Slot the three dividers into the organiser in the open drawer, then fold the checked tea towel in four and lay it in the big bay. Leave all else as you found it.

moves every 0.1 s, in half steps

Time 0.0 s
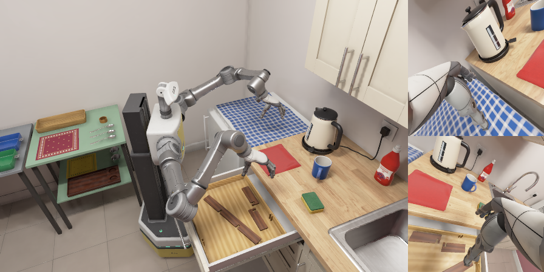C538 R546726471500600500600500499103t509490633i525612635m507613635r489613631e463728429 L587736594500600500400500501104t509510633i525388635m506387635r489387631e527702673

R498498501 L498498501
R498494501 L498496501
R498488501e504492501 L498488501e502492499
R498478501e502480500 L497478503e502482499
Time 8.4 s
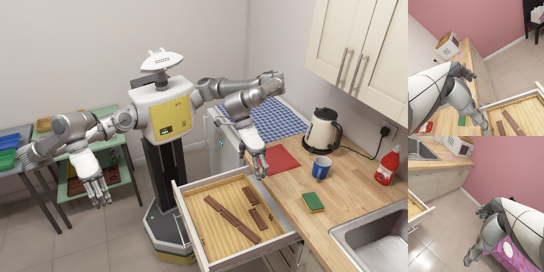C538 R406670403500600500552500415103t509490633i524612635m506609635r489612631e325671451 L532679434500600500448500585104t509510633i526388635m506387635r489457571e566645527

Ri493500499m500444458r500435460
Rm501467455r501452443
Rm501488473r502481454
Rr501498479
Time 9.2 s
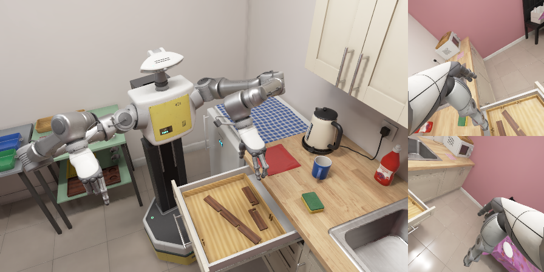C538 R406670403500600500552500415074t509490633i517612634m506547581r489543572e325671452 L532679434500600500448500585104t509510633i526388635m506387635r489457571e566645527

R510510492500502498500t501504501i500492502 L492510515501496513500t501496501i500503501m500502500
R520524476503502495500t501508501i499489502 L479526530501490529500t501492501i500507501m500506500
R541548454506504491500t502510501i500487501 L461544553504482552500t502490500i500509500m500509500
R559568440507506487500t502510500i500489499 L444554571510474572500t502490500i500510499m500510500
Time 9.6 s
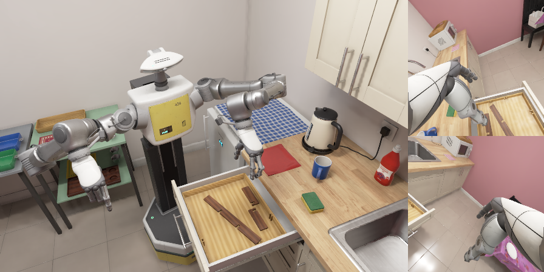C538 R409673399503600502551500414063t510496634i516603636m506547581r489543571e329676448 L527683438485599501444491582095t510504634i526394636m506392635r489457571e571651531

R571576441505506489500t502509500i500490496 L439546578516466582500t502491500i500509499m500511500
R576578448504504491500t502509497i500490493 L435532577519462585500t502490500i500510500m500511500
R580578457502504492500t502509493i500495495 L434516571524458584500t502489500i500510500m500511500
R584580464501502494500t502508493i500496495 L439502560528456582500t502489500i500510500m500510500
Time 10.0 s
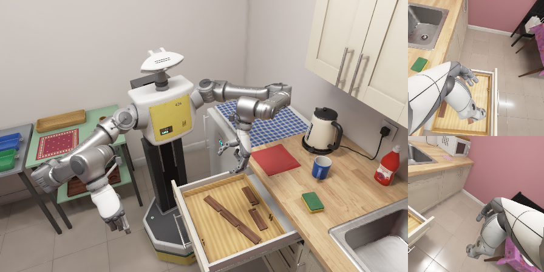C538 R427693385511599508548502412040t512511631i517587629m506547581r489543571e341688439 L509691455426567497444441559066t512489634i526408635m506407635r489457571e580668540

R589578471t501504495i500497496 L446492545531456579500t502490500i500510500m500510500
R595578479t501503498i500499500 L454486532533456578500t501491500i500511500m500511500
R600576486494498499500t500507499i500494499m500500498r500500499 L463478520536456576500t500497500i500503500m500503500
R600572492492496500500t500499500i500499499m500499500r500501500 L470474507538454576500t501482497i499509499m500509498r500500497e507552524
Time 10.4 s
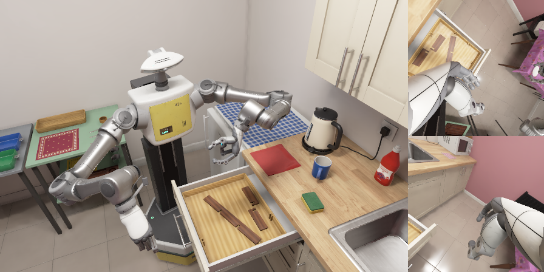C538 R447710379512599508548501412032t514517626i516584627m506548580r489543571e357700433 L498687461405520478475406525043t514479634i526420635m506419635r489457571e583682548

R602568501489494504500t500501499i500500499r500500501 L479472495538452575500t500501500i500502500m500502500r501500500e505548524
R605566508487492503500t500506499i501494499m500500499r500500498 L489472485539452573500t500502500i500500501m501500500r500500501
R606562512483490504500t500500499i500501500m500501500r500499500 L500474475541454573500t499506501i500498501m500499501
R607562517480486506500t500501499i500499499 L508480467541454573500
